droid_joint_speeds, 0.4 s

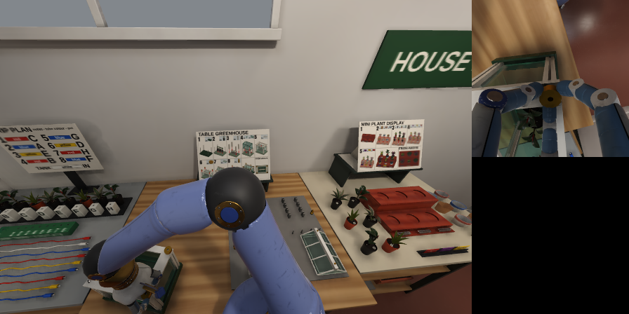R joints -36 28 43 109 -25 52 -36, 201 404 182, 0 0 -100, -62 79 0, 20, tips 0 -18 146, 17 7 146, -16 8 146. Torso joints 584. Base. Camera 28 142 805, 81 -8 -58, -9 -100 0

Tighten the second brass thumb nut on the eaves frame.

[-0.37, -0.13, -0.48, 0.01, 0.29, -0.09, 1.81, 0.96, 0.000, 0.000, 0.000, 0.000, 0.000, 0.000, 0.000, 0.000, 0.000, 0.000, 0.000, 0.000, 0.000]
